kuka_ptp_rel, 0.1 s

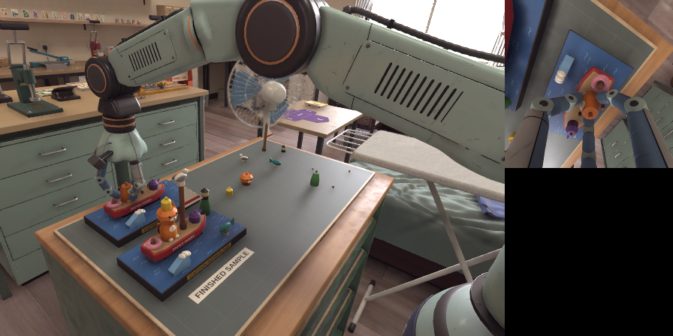R joints -8 62 46 0 66 8, 683 103 81, 3 1 -100, 100 0 3, 25, tips 0 -19 146, 18 11 145, -19 11 146. Torso joints 313. Base. Camera 136 399 433, 52 -73 -44, -80 -60 6

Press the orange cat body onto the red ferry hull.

PTP_REL {A1 0.00, A2 0.31, A3 -0.27, A4 0.00, A5 -0.02, A6 0.00}
GRIP(9.9)
